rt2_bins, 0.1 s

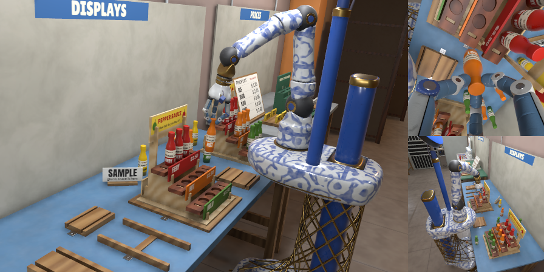R 326 233 305, 17 0 -99, 99 1 17, 18, tips 0 -17 146, 15 8 145, -15 9 145. Base. Camera -299 1527 715, 43 -84 -32, -87 -48 9

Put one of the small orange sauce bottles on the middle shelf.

0 123 146 131 128 129 128 248 128 128 128 128 128 128 128 128 128 128 128 128
